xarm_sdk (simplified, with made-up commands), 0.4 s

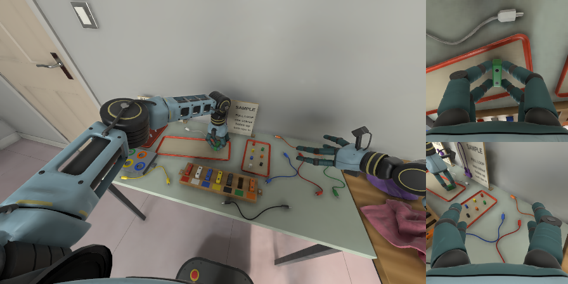R 533 -250 153, 70 54 -47, 61 -79 0, 112, tips 19 -66 131, 19 66 131, -19 66 131, -19 -66 131. L 590 103 28, 0 0 -100, -24 -97 0, 11, tips 19 14 131, 19 -14 131, -19 -13 131, -19 14 131. Base. Camera 131 18 515, 69 16 -71, 22 -97 0
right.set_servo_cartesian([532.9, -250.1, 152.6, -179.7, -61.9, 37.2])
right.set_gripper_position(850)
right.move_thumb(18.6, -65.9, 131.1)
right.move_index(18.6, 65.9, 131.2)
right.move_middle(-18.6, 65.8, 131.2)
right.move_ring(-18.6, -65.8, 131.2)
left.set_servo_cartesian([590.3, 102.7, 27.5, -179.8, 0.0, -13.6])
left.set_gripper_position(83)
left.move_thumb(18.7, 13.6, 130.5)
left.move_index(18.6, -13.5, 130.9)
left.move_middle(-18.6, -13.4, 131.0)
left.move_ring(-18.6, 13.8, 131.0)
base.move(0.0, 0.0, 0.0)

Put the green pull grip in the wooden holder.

right.set_servo_cartesian([532.8, -250.2, 152.8, -179.8, -61.9, 37.3])
right.move_thumb(18.6, -65.8, 131.2)
right.move_index(18.6, 65.7, 131.2)
right.move_middle(-18.6, 65.7, 131.2)
right.move_ring(-18.6, -65.7, 131.2)
left.set_servo_cartesian([588.0, 101.5, 49.8, -179.8, 0.1, -13.2])
left.set_gripper_position(0)
left.move_thumb(18.8, 3.7, 125.9)
left.move_index(18.6, 2.1, 123.3)
left.move_middle(-18.6, 2.3, 124.0)
left.move_ring(-18.6, -1.7, 124.0)
base.move(0.1, 0.0, 0.0)
